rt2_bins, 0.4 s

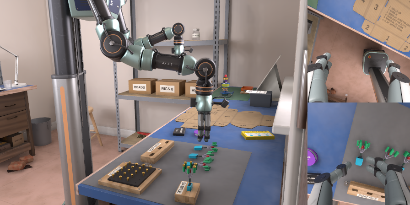R 485 -363 57, -3 1 -100, -2 -100 0, 34, tips 0 -26 145, 12 25 146, -12 25 146. L 420 313 209, 0 0 -100, 0 -100 0, 126, tips 0 75 145, 12 -74 147, -12 -74 147. Base. Camera 383 -1301 389, -7 97 -22, 100 6 -3

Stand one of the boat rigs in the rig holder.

0 128 128 127 129 129 125 186 128 128 128 128 128 128 128 128 128 128 128 128 128 128 128 0 128 128 128 128 128 128 128 128 128 128 128 128
